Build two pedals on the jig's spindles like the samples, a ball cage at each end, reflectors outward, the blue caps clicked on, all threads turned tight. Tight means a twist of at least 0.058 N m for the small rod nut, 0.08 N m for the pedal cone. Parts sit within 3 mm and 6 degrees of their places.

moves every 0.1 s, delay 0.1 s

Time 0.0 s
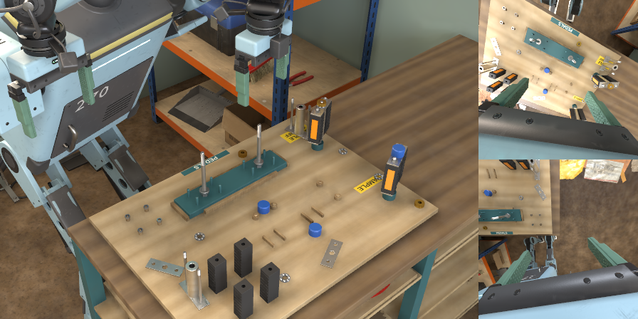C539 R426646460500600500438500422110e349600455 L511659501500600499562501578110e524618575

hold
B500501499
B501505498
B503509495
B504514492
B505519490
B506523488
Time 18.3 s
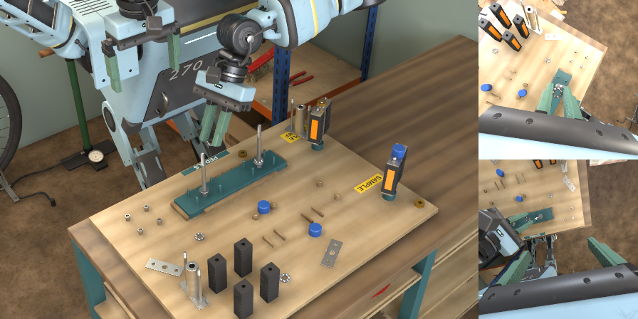C539 R458646490500600500421500438110e382600503 L484684491472588462420500561020e562631556

L496505499
hold
hold
hold
L500506500
L500511501
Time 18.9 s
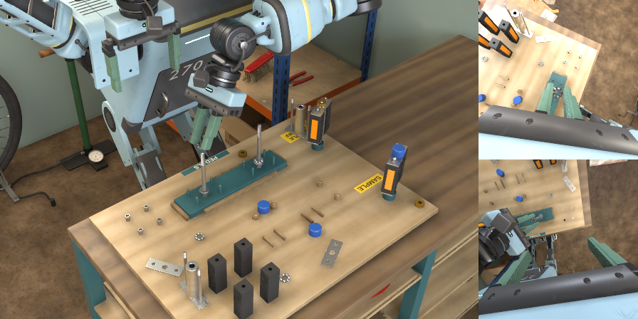C539 R458646490500600500421500438110e382600503 L480686491469588464424500565020e560632554

L500513501
L501510500
L501506500
L500502500
hold
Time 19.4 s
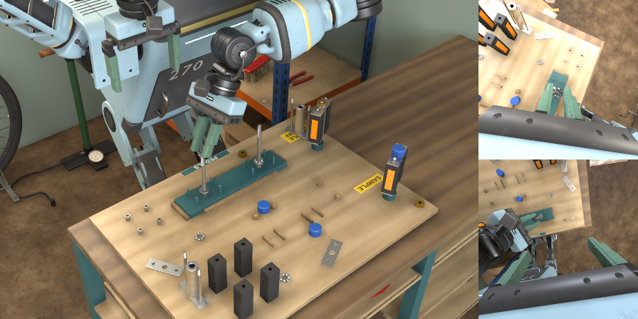C539 R458646490500600500421500438110e382600503 L480691491470588464424500565020e561635553

hold
L500507500
L500516500
L500527500e501511497
L500534500e500513496
L500538500e498517494
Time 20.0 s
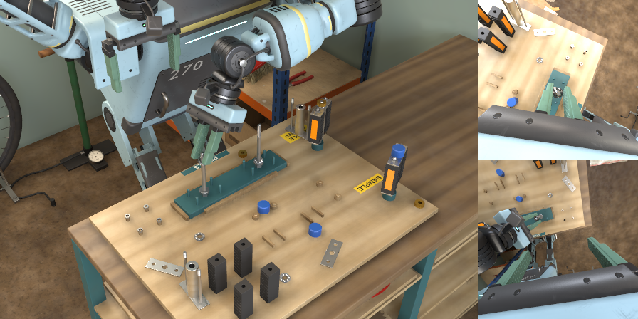C539 R458646490500600500421500438110e382600503 L480697491470588464424500565020e561638552

L499536500e500519495
L499528500e499514495
L500519500
L500511500
L500506500
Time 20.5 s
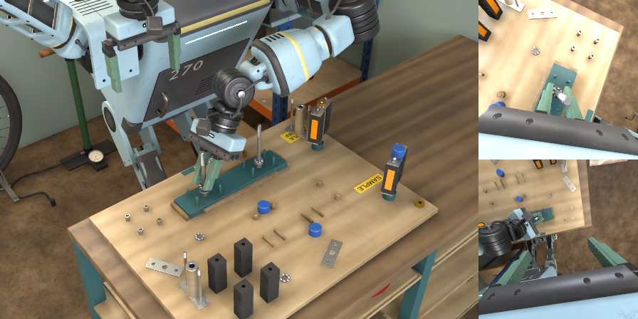C539 R458646490500600500421500438110e382600503 L480714491470588464424501565020e560646550

hold
hold
L500502500500500500510
hold
hold
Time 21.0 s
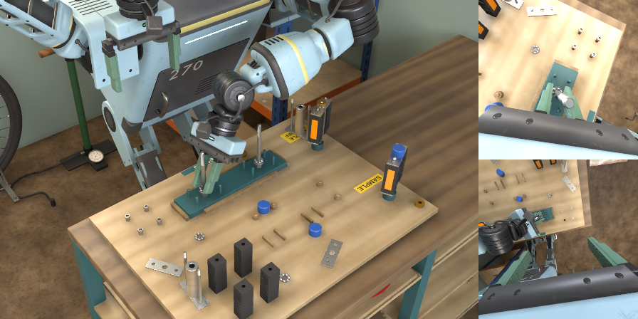C539 R458646490500600500421500438110e382600503 L480715491470588464424501565028e560646549

L500499500
L500494500
L501485500
L502469501
L503451502500499500500e505475509
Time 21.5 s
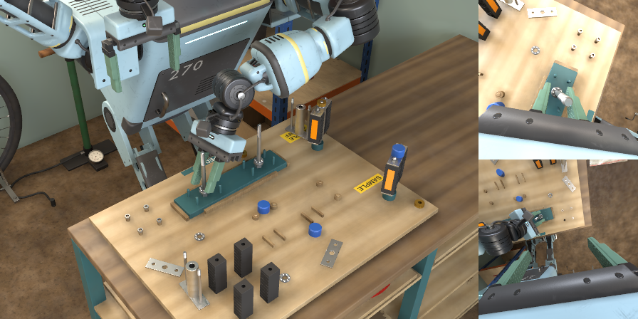C539 R458646490500600500421500438110e382600503 L480713491470588464424501565030e560645550

L510445505501496499500e507469513
L521451512503492498500e513468519
L536465521504487498500e521470526
L550481529506482497500e529475533
L560490534507478496500e533480538
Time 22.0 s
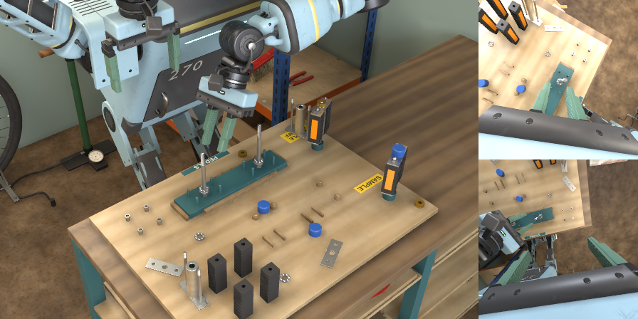C539 R458646490500600500421500438110e382600503 L489689496475590463417500556030e566630558

L562494535507478496500e532483541
L561494536508477497500e530487542
L560494536508477498500e529492544
L561494536508477499500e527495546
L561494537509477499500e525497548
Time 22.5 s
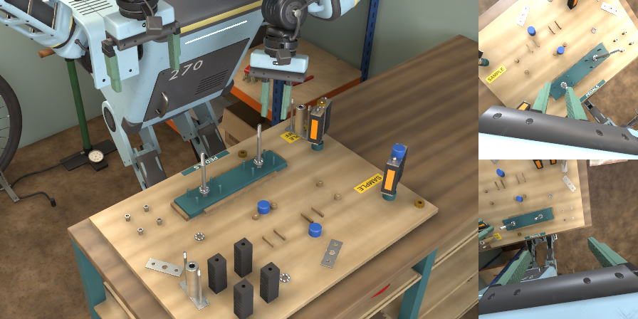C539 R458646490500600500421500438110e382600503 L521684515494595469402500519030e583622581

L561494538509477499500e522500549
L560494538509477500500
L559493536509477501500e522517546
L560493537509477502500e519520546
L560495537508478502500e513516546
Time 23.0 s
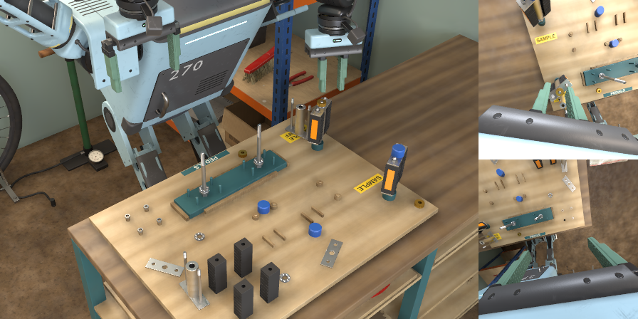C539 R458646490500600500421500438110e382600503 L553680535503599483403499477030e595625607

L559494537508478502500e508512545
L552494533507479503500
L545495528506482503500
L534497521505487502500
L522498513503492501500
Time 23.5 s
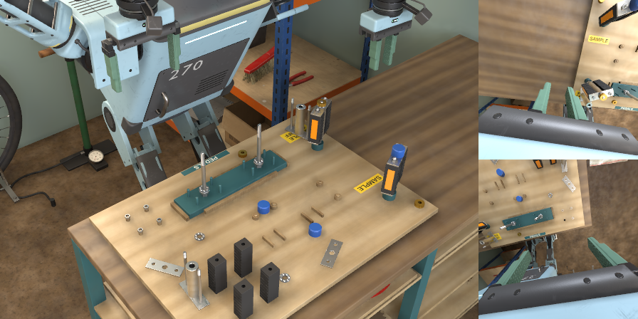C539 R458646490500600500421500438110e382600503 L581677553501600496418499442030e600633628

L512499507502495500500
hold
hold
L500500500500500500500
hold
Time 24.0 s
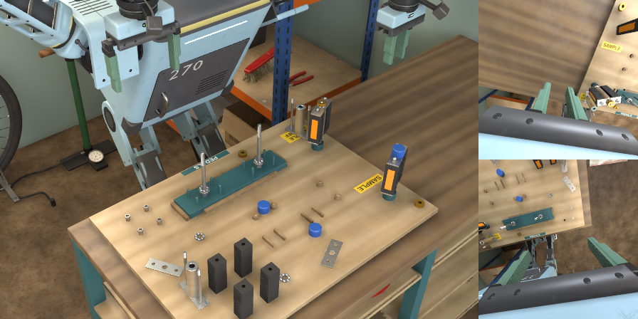C539 R458646490500600500421500438110e382600503 L587676557500600500423500436030e600634632

L495502499500500500505
L487504498500499500500e499496497
L473508496500497500500e498492493
L457513494500495500500e499493485
L445517493500494500500e501499475
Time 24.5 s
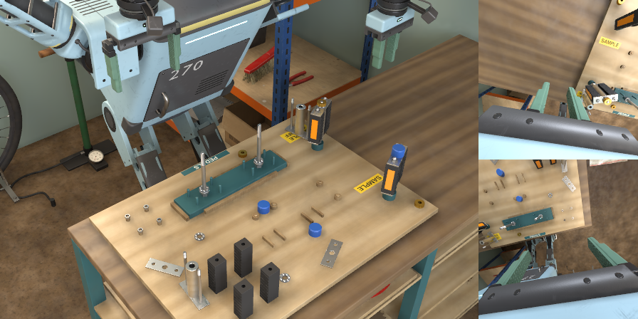C539 R458646490500600500421500438110e382600503 L579679556500600500426500433035e600633630

L440519492499493500500
L439520492499493500500
L441520492500494501500
L447522493500494501500e490490457
L459523495500495501500
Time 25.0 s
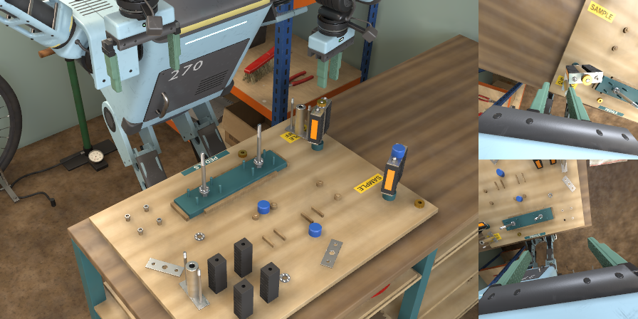C539 R458646490500600500421500438110e382600503 L547689552500600500434500425035e598630612

L473521497
L486517498500499501500
L495510499
hold
L500501500
